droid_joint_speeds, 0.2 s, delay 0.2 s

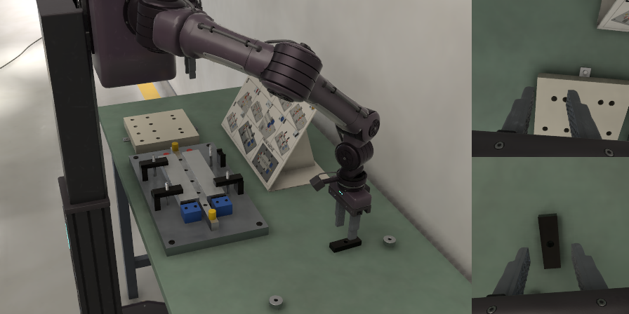R joints 82 56 -122 83 -51 0 -65, 455 -376 56, 0 0 -100, -6 100 0, 46. L joints 77 96 -101 121 -68 -11 -68, 300 410 167, 1 0 -100, 0 -100 0, 36. Torso joints 916. Base. Camera -199 -1433 963, 29 81 -50, 94 -33 0

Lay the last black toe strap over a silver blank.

[-0.20, -0.15, 0.00, -0.23, 0.17, 0.03, -0.02, 0.58, 0.00, 0.01, 0.00, 0.01, 0.00, 0.00, 0.00, 0.67, 0.000, 0.000, 0.000, 0.00]
